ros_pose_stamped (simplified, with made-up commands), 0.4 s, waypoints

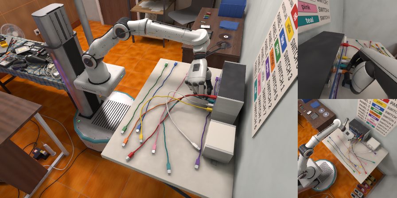R 852 -123 36, 46 -13 -88, -21 -98 3, 0, tips 25 52 155, 26 81 157, 9 64 89, -14 61 79, -31 60 72. Base. Camera 835 -800 698, -29 62 -73, 93 37 -5
pose: {position: {x: 0.8524, y: -0.1231, z: 0.0360}, orientation: {x: 0.965, y: -0.100, z: 0.241, w: 0.040}}
gripper: {position: 0.0000}
thumb: {thumb_x: 0.0245, thumb_y: 0.0516, thumb_z: 0.1546}
index: {index_x: 0.0256, index_y: 0.0810, index_z: 0.1570}
middle: {middle_x: 0.0090, middle_y: 0.0644, middle_z: 0.0888}
ring: {ring_x: -0.0145, ring_y: 0.0612, ring_z: 0.0795}
little: {little_x: -0.0313, little_y: 0.0595, little_z: 0.0722}
base: {forward: 0.0000, left: 0.0000, turn_left: 0.000}

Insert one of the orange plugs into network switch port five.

pose: {position: {x: 0.8569, y: -0.1233, z: 0.0360}, orientation: {x: 0.964, y: -0.100, z: 0.241, w: 0.040}}
thumb: {thumb_x: 0.0256, thumb_y: 0.0626, thumb_z: 0.1497}
index: {index_x: 0.0276, index_y: 0.0700, index_z: 0.1511}
middle: {middle_x: 0.0090, middle_y: 0.0638, middle_z: 0.0891}
ring: {ring_x: -0.0150, ring_y: 0.0611, ring_z: 0.0785}
little: {little_x: -0.0301, little_y: 0.0586, little_z: 0.0727}
base: {forward: 0.0002, left: 0.0000, turn_left: 0.000}
